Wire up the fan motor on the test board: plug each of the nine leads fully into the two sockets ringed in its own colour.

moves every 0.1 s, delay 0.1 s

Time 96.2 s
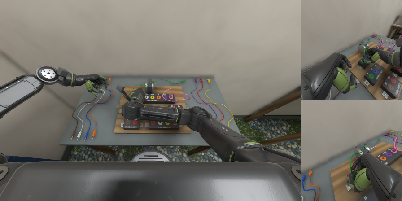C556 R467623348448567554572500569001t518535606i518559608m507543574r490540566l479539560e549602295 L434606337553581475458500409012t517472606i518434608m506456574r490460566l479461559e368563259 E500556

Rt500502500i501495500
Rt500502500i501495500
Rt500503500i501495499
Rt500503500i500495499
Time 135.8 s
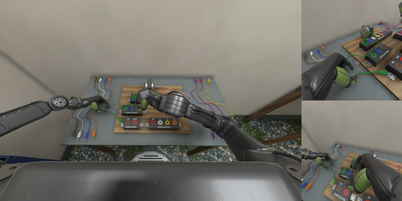C556 R479601315436577494491500600012t517528607i517566608m507543574r490540566l479539559e578604287 L429634325547587483467499406011t515472624i515435626m506456574r490460566l479461560e365562250 E500556

L503503497
L504503497
L504504498
L504504498
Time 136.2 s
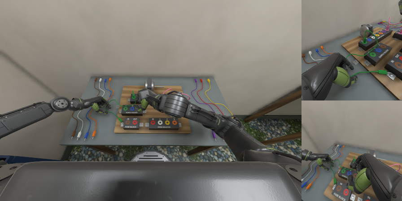C556 R479601315436577494491500600012t517528607i517566608m507543574r490540566l479539559e578604287 L430636325547587483467500406011t515472624i515435626m506456574r490460566l479461560e365563250 E500556

L504504498
L504503497
L504503498
L504504498
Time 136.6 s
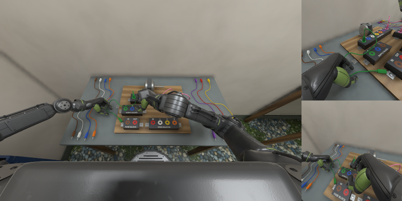C556 R479601315436577494491500600012t517528607i517566608m507543574r490540566l479539559e578604287 L431638324547587483467499406011t515472624i515435626m506456574r490460566l479461560e366564251 E500556

L503504498
L503503499
L503503499
L504504498
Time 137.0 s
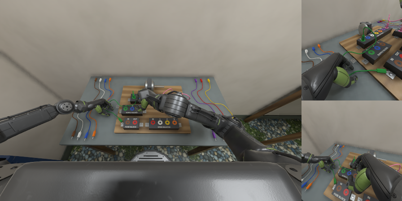C556 R479601315436577494491500600012t517528607i517566608m507543574r490540566l479539559e578604287 L432640324547587483467499406011t515472624i515435626m506456574r490460566l479461560e366566251 E500556

L504504498
L501499499
Lt499500500
hold
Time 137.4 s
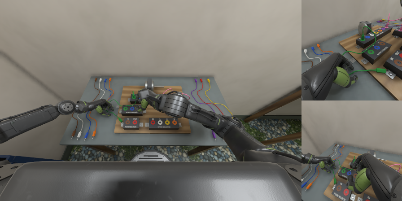C556 R479601315436577494491500600012t517528607i517566608m507543574r490540566l479539559e578604287 L433640324547587483467499406011t516472624i515435626m506456574r490460566l479461560e366566252 E500556

hold
Lt499500500
hold
Lt499495500i500506500
hold
Li500506500
Lt500495500i501507500
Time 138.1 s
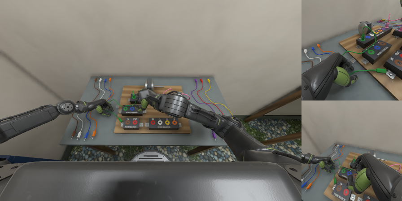C556 R479601315436577494491500600012t517528607i517566608m507543574r490540566l479539559e578604287 L433640324547587483467499406007t516469625i515439626m506456574r490460566l479461560e366566251 E500556

Lt500495500i501506500
Lt499495500i501507500
Lt499495500i501507499
Lt499494500i501506499
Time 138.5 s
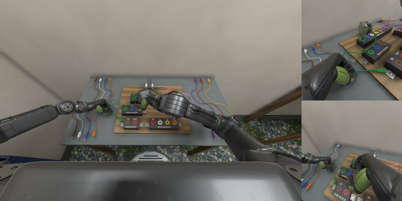C556 R479601315436577494491500600012t517528607i517566608m507543574r490540566l479539559e578604287 L433640324547587483467499406000t516465625i516446626m506456574r490460566l479461560e366566251 E500556

L501499499t499493499i501506498
Lt499491499
Lt499494499i500503499
Lt501480492i503519492m500500498r500500498l500500498
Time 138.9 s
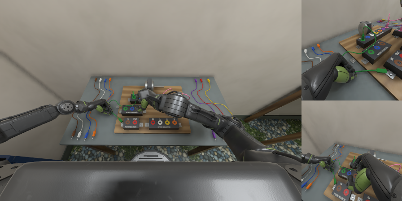C556 R479601315436577494491500600012t517528607i517566608m507543574r490540566l479539559e578604287 L433640324547587483467499406000t516462626i517447626m506456574r490460566l479461560e366566251 E500556

Lt503465481i507537480m500500497r500500497l500500497
Lt507453467i511549464m500500497r500500497
Lt505460475i508539473m500500497r500500497l501499497
Lt504467482i507532481m500500497r500500497
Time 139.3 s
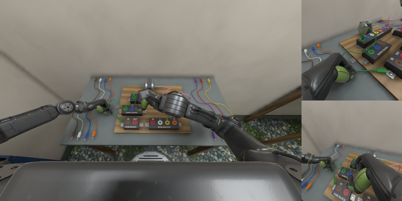C556 R479601315436577494491500600012t517528607i517566608m507543574r490540566l479539559e578604287 L433641323547587483467499406000t516457624i517451625m506456571r490460564l479461557e366566251 E500556

Lt506478490i505526487m500500497r500500497l501499498
Lt508474487i506529484m500500497r500500497l500500498
Lt509469483i507534479m500500497l500500498
Lt510464479i509538475m500500497r500499497l500500498
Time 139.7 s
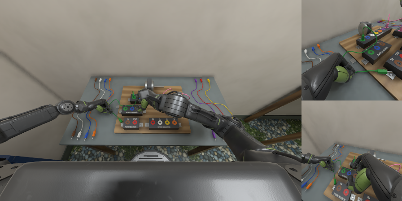C556 R479601315436577494491500600012t517528607i517566608m507543574r490540566l479539559e578604287 L433640324547587483467500406000t510455623i517450625m506456568r490460560l479460555e366566251 E500556

Lt511460475i510541470m500500497l500499498
Lt513459473i509538468m500500497r500499498l500499498
Lt512468478i506524478m500500498r500499498
Lt512472482i503513488m500501499l500499499
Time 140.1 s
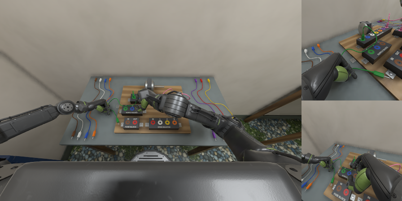C556 R479601315436577494491500600012t517528607i517566608m507543574r490540566l479539559e578604287 L433641323547587483467499406000t509441616i522476612m506454564r490459557l478459552e366566251 E500556

Lr499499499
Li503513488m500502500r499498499
hold
Lt510474481m501502500
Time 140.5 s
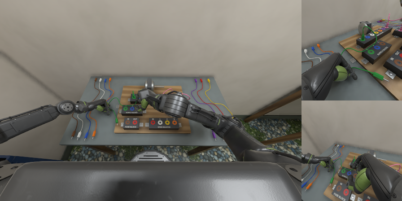C556 R479601315436577494491500600012t517528607i517566608m507543574r490540566l479539559e578604287 L433641323547587483467499406000t510440617i522475612m506451565r490458556l478458551e366566251 E500556

hold
L501497499t510475482
L501495499t509476483
L501493499t509476484
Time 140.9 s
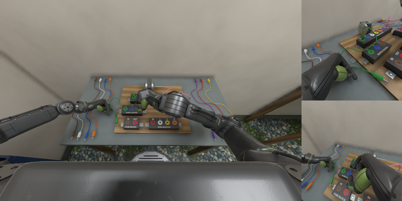C556 R479601315436577494491500600012t517528607i517566608m507543574r490540566l479539559e578604287 L433640323547587483467499406000t511438615i522475612m506451565r490457556l478458551e366566251 E500556

L501493499
L501493499
L500493499i503514487m500502500
L500493500t504518508i495474513m500505502r500501503l501501503
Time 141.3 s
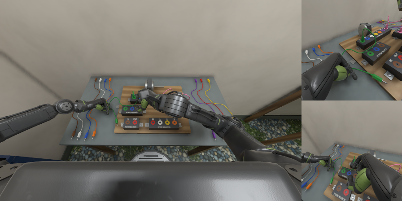C556 R479601315436577494491500600012t517528607i517566608m507543574r490540566l479539559e578604287 L433638323547587483467499406000t511439616i522475612m506451565r490457556l478458551e366565251 E500556

L501493500t503519508i496473514m500505504r500502506l501502505
L502493499m500505506r500502507l501502506
L501493499t506492495i502501500m500502499r500499500l501500500
L501493499t505509502i500487504m500500498r500499498l500499498
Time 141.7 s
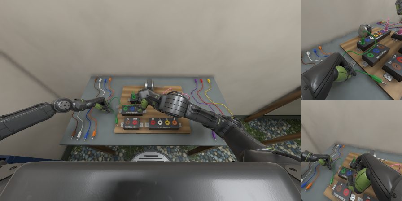C556 R479601315436577494491500600012t517528607i517566608m507543574r490540566l479539559e578604287 L433635324547587483467499406000t509449621i519460621m506455569r490459561l479460556e366563250 E500556

L501493499t505510503i500487505m500501500r501500500l501500500
Lt504508503i500487505m500501504r500501504l500501503
Lt504503502i501493504m500501503r500501502l500501502
L501498499t504502501m501500500
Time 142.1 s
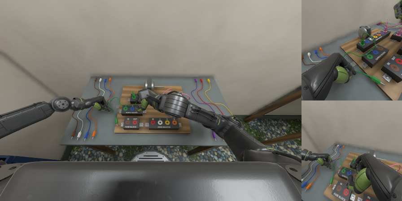C556 R479601315436577494491500600012t517528607i517566608m507543574r490540566l479539559e578604287 L432633324547587483467500406000t508452621i519456623m506456569r490459562l479460556e365562250 E500556

Li501496502m500500498r500500498l500499499
Lt503505502i500494502m500500499r499500500l501500500
L501499499i501494502m500500502r500500501l501500501
Lt503504501r500500502
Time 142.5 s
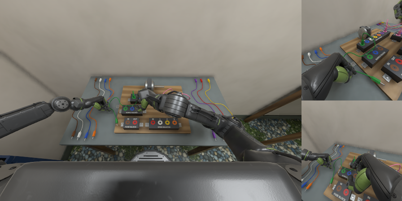C556 R479601315436577494491500600012t517528607i517566608m507543574r490540566l479539559e578604287 L433633323547587483467499406000t509452621i520456623m506456569r490459561l478460556e365562250 E500556

L501498499500499500500t503502501i501496502m500500501r500500501l501500500
L501495500i501497501m500500498r500500499l500500499
L500491501501498501500r500500498l500500498
L499485503501496502500t502504501i500496501m500500499r500500499l500500499
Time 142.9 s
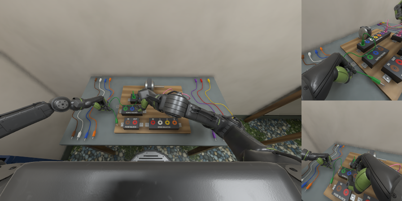C556 R479601315436577494491500600012t517528607i517566608m507543574r490540566l479539559e578604287 L432632324547587483468499405000t509452621i521454624m506456570r490459563l479460557e365562250 E500556

L499481504501494503500m500500501r500500501l500500501
L499479504501494503500m500500502
L499481504501494503500t502501501i501496502m500500501
L499486503501496503500t502500500m500500499r500500499l501500499
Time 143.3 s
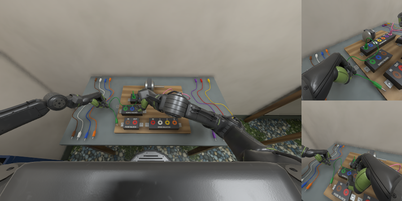C556 R479601315436577494491500600012t517528607i517566608m507543574r490540566l479539559e578604287 L432625326545589488475500403000t509454621i520455624m506457570r490459562l478460557e364558248 E500556

L500491501501498502500
L501495500i501497501
Lt502502501m500500499
Lr500499499l500499499
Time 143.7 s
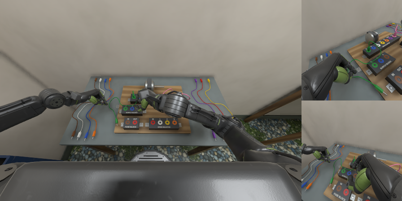C556 R479601315436577494491500600012t517528607i517566608m507543574r490540566l479539559e578604287 L431621327543590491479500402000t509453620i521454624m506457569r490459562l479460556e364557248 E500556

hold
Lt501500500i500497501
Lt500506502i499487504
Lt498526505i499470505m500500502r500501501
Lt500542505i499453501m500500504r500501503l500500501
Lt502551499i498455496m500500505r500501505l500500502
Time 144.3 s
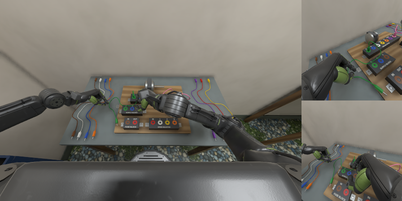C556 R479601315436577494491500600012t517528607i517566608m507543574r490540566l479539559e578604287 L431621327543590491479500402000t509461623i521440628m506457569r490459561l479459555e364557248 E500556

Lt505537497i498469495
Li497483495l500500502
Li498493497
Lt501502499i498498499
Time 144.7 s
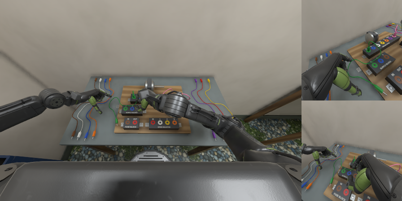C556 R479601315436577494491500600012t517528607i517566608m507543574r490540566l479539559e578604287 L431621327543590491479500402070t513511623i518396625m506457574r490460566l478460557e364557248 E500556

Lt501501500l500501501
Li499500500
Lt501500500
Ll501500501
Li499500500
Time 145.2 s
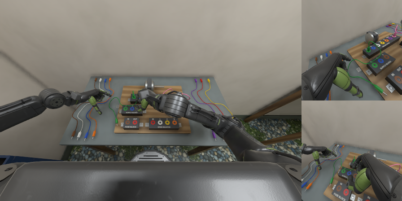C556 R479601315436577494491500600012t517528607i517566608m507543574r490540566l479539559e578604287 L431621327543590491479500402073t514513623i516394624m506457574r490460566l478461559e364557248 E500556

Lt501500500
hold
Ll500501500
hold
R504499501 L501497499t500484501i500516500
R508499504500499500500 L501495499t500482499i500518499
R517499508500498500500 L501491500500499500500t500484496i500515495
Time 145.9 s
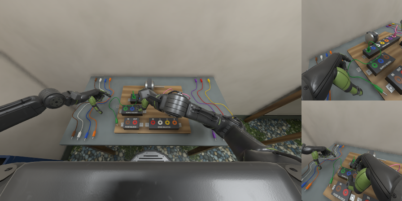C556 R480601315436577494490500600012t517528607i517566608m507543574r490540566l479539559e579604287 L431621327543590491479500402059t515504624i515404625m506457574r490460566l479461559e364557248 E500556

R527498511500497500500 L501486501500496502500t500489490i501514483
R538499512500495499500 L500481504500493505500t500489485i500511485
R549499513500494499500 L498478509500489507500t501488487i501510490
R556499513500494499500 L495479515500484510500t501487492i501510498
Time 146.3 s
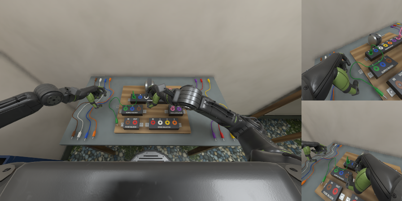C556 R493601321438577490484500599012t517528607i517566608m507543574r490540566l479539559e592599283 L430615329539592494487499401032t516486611i516423609m506457574r490460566l479461559e364555247 E500556

R560499511500493499500 L492480520500480512500t501490497i501505500
R560499510500493499500 L490483521499477513500t500497500i501505500
R561499512500493499500 L489487519497476514500i501504500
R560499513500493499500 L491492512496476514500t500501500i500504500
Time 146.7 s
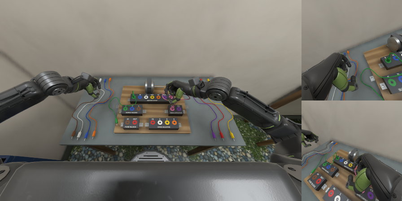C556 R519601326440579484474500597012t517528607i517566608m507543574r490540566l479539559e614584270 L425607338522597503519498402018t517476607i517431608m506457574r490460566l479461559e365560255 E500556

R559498514500493499500 L494496502495476514500t500497500
R557500514501493499500 L497501494493476514500t501496500e519514537
R555502513501493499500 L498507489491476513500t500498499i500502499
R546504511500494499500 L499510487491478511500t500495497i501506497m500500498r500500498l500499498
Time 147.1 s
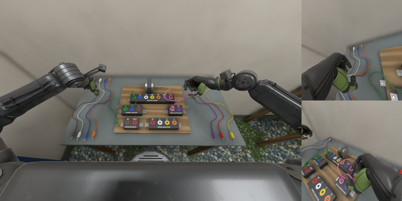C556 R545601333444580479465500594012t517528607i517566608m507543574r490540566l479539559e624570259 L422606338502600498553498415014t517474607i517434608m506457574r490460566l479461559e372567270 E500556

R532505507500495499500 L500513486491481509500t500499499i500502499m499500500r499500500l500499500e518508525
R523505505501496499500 L501513486491483507500t500499501i499498501m500500501r500500501l500500501e513493523
R516504503501497499500 L503514486491484506500r500500501e511474526
R509504501 L505514485491484506500e512465528
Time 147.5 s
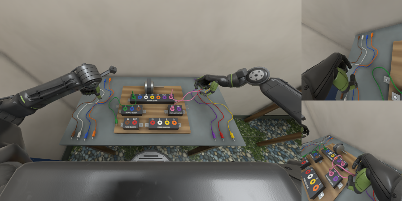C556 R559604336446581476459499591012t517528607i517566608m507543574r490540566l479539559e625569256 L422612332492598485575496434011t517472606i518435607m506457574r490460566l479461559e379569281 E500556

R506505500500499500500 L506515483490483506500i500499500e516468528
R504503500 L512517479488481505500e523476529
L520519474487478505500e530483531
R499499499 L527520472486477505500e534492530
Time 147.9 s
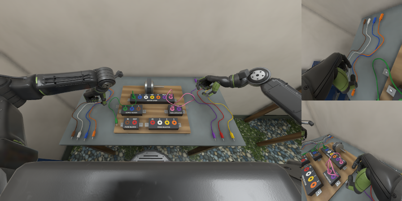C556 R561606337446581475458499591012t517528607i517566608m507543574r490540566l479539559e625570256 L426619324490594467591495458012t517472607i517434608m507457574r490460566l479461560e386556294 E500556

L531520472486477503500e535500526
L530521476487479501500e533503521
L527521480488482500500e528504516
L520520486491486499500e521504511
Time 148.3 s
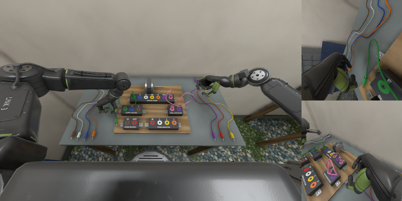C556 R561606337446581475458499591012t517528607i517566608m507543574r490540566l479539559e625569256 L439628312500585447599494491012t517472607i517434608m506457574r490460566l479461560e401554305 E500556

L511517491494490499500e514501507
L504513495496494499500e511501505
L501508498e506498503
L500504499
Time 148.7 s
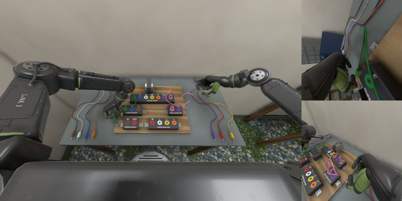C556 R561606337446581475458499591012t517528607i517566608m507543574r490540566l479539559e625569256 L445635309508580441600494505012t517472607i517434608m506457574r490460566l479461560e408555309 E500556

hold
L499499500
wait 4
R498499499 L498500499
hold
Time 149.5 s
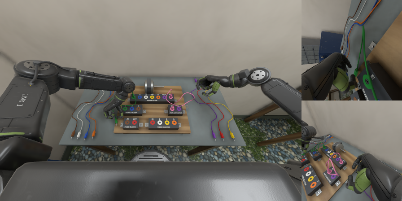C556 R561605337446581475458499591012t517528607i517566608m507543574r490540566l479539559e625569256 L445635309508580441600493505012t517472607i517434608m506457574r490460566l479461560e409555309 E500556

R498498499
L499499499
hold
L499499498
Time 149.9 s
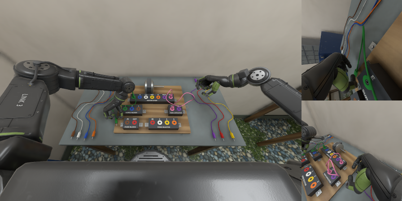C556 R561605337446581475458499591012t517528607i517566608m507543574r490540566l479539559e625569256 L444635309508580441600493505012t517472607i517434608m506457574r490460566l479461560e409555309 E500556

L499500496500499500500
L500501495499497500500
L500501494498497500500
L499501494499498500500
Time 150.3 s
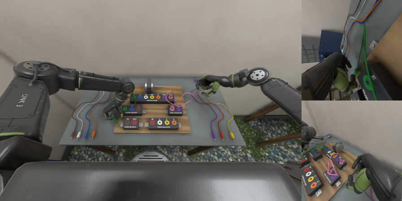C556 R561605337446581475458499591012t517528607i517566608m507543574r490540566l479539559e625569256 L444636307509579440600494507012t517472607i517434608m506457574r490460566l479461560e408555309 E500556

L499501494499498500500
L500502494498497500500
L500503495
L499504497
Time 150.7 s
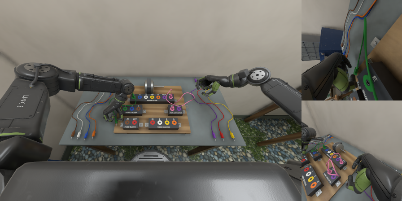C556 R561605337446581475458499591012t517528607i517566608m507543574r490540566l479539559e625569256 L445637305511578439599494511012t517472607i517434608m506457574r490460566l479461560e408556309 E500556

L499504499
L499505500
L499505499
L499505499
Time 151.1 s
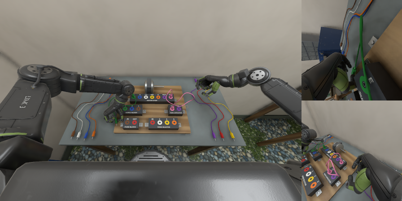C556 R561605337446581475458499591012t517528607i517566608m507543574r490540566l479539559e625569256 L445639305512578439599494511012t517472607i517434608m506457574r490460566l479461560e408558308 E500556

L499505499
L500505499
L500505499
L499498499
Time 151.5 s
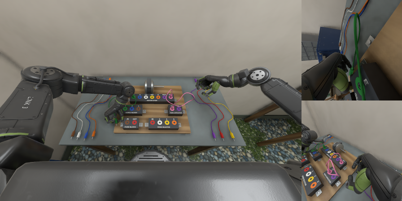C556 R561605337446581475458499591012t517528607i517566608m507543574r490540566l479539559e625569256 L445641305511578439599494511011t516471606i517434608m506457574r490460566l479461560e409559309 E500556

Lt503502501
hold
Lt501500500
hold
hold
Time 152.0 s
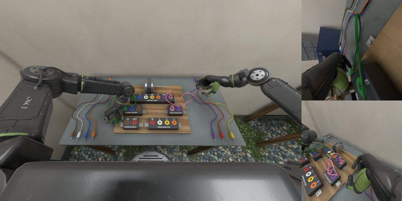C556 R561605337446581475458499591012t517528607i517566608m507543574r490540566l479539559e625569256 L445640305511578439599494511013t518472606i517434608m506457574r490460566l479461560e408559308 E500556

L499501499
L499503499500499499500t499500500
L499499499500500500500
hold
Lt501500501
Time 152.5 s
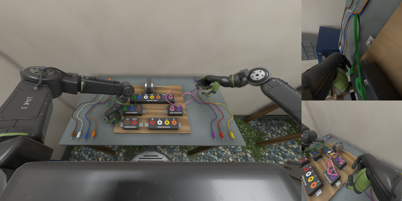C556 R561605337446581475458499591012t517528607i517566608m507543574r490540566l479539559e625569256 L445641305512578439599494511012t517472606i517434608m506457574r490460566l479461560e408559308 E500556

Lt501500500
hold
hold
Lt500501500i500499500
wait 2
Lt500501500
hold
L499496501500500499500
L499493503
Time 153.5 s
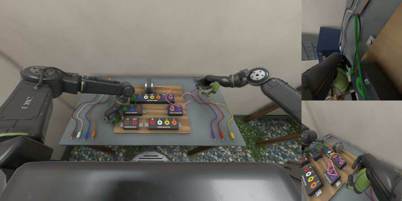C556 R561605337446581475458499591012t517528607i517566608m507543574r490540566l479539559e625569256 L445640305512578438599494511014t517473606i517433608m506457574r490460566l479461560e408559308 E500556

L499491505501499499500
L498490505
L498490504
L499492503e502491502
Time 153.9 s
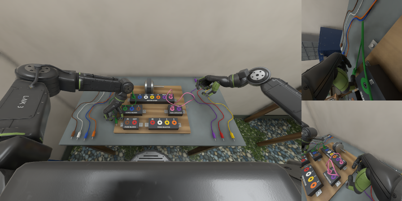C556 R561605337446581475458499591012t517528607i517566608m507543574r490540566l479539559e625569256 L444637307513578439599493512014t517473606i517433608m506457574r490460566l479461560e407557308 E500556

L499495502e504491503
Le502497501
hold
hold
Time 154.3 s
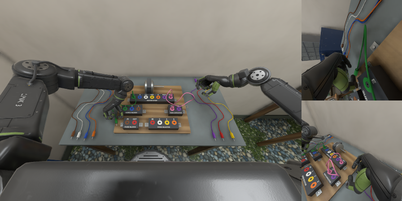C556 R561606337446581475458499591012t517528607i517566608m507543574r490540566l479539559e625570256 L444635308513578439599493512014t517473606i517433608m506457574r490460566l479461560e408555309 E500556

hold
L499500498
L500500496
L500501494
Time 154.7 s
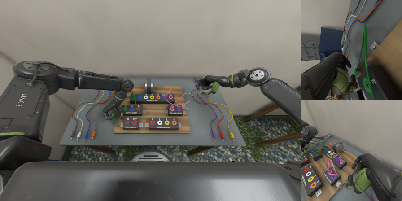C556 R561606337446581475458499591012t517528607i517566608m507543574r490540566l479539559e625569256 L444636308513578439599493512014t517473606i517433608m506457574r490460566l479461560e408555309 E500556

L500501493500499500500
L499501494
L500502494
L500502494
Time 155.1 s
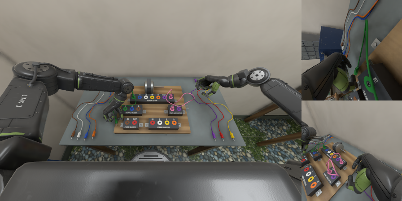C556 R561606337446581475458499591012t517528607i517566608m507543574r490540566l479539559e625569256 L445636306513578439599493512014t517473606i517433608m506457574r490460566l479461560e407555308 E500556

L500503496500499500500
L499504498
L499505499
L499505500
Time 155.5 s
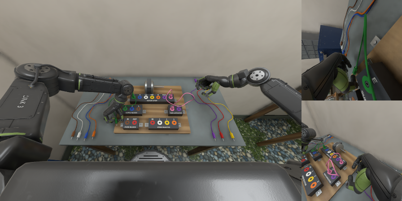C556 R561606337446581475458499591012t517528607i517566608m507543574r490540566l479539559e625569256 L445638304514578439599493513014t517473606i517433608m506457574r490460566l479461560e407557308 E500556

L499505500
L499505499
L499505499
L499505499
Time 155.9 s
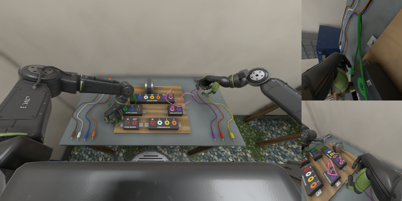C556 R561606337446581475458499591012t517528607i517566608m507543574r490540566l479539559e625569256 L445641305514578439599493513014t517473606i517433608m506457574r490460566l479461560e408558308 E500556

L499499499
hold
L499499499
hold
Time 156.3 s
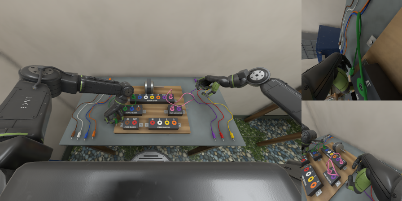C556 R561606337446581475458499591012t517528607i517566608m507543574r490540566l479539559e625569256 L445641305514578439599493513014t517474606i517433608m506457574r490460566l479461560e408558308 E500556

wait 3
L499501499
L499503499
L499499499
hold
hold
